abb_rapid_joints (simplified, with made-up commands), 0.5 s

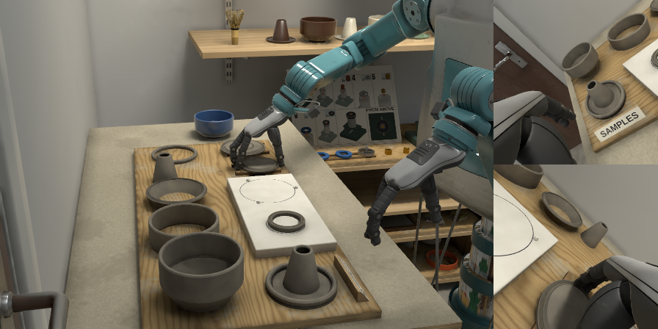R joints -12 62 -3 126 25 -61 53, 397 -384 31, 1 0 -100, 98 -20 1, 90, tips 15 -5 125, 21 100 126, 4 100 125. L joints 16 -8 -15 140 -14 -115 4, 397 152 138, -5 0 -100, -100 0 5, 96, tips 15 12 123, 21 -106 124, 4 -106 125. Torso joints 304. Camera 917 758 555, -36 -85 -39, -92 39 1
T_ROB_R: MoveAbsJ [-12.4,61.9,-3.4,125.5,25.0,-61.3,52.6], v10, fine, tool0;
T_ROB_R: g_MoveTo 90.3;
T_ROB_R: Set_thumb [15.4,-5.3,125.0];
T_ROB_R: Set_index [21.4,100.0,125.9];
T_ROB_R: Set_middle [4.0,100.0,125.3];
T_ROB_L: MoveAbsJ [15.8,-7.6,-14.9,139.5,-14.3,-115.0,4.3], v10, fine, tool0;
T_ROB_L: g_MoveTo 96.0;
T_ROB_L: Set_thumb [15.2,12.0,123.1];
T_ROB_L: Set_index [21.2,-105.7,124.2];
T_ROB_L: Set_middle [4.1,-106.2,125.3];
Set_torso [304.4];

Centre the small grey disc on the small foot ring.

T_ROB_R: MoveAbsJ [-9.5,62.7,-3.6,128.8,26.8,-66.1,53.4], v50, fine, tool0;
T_ROB_R: g_MoveTo 75.7;
T_ROB_R: Set_thumb [15.3,2.1,126.4];
T_ROB_R: Set_index [21.0,95.0,127.1];
T_ROB_R: Set_middle [4.4,98.2,125.3];
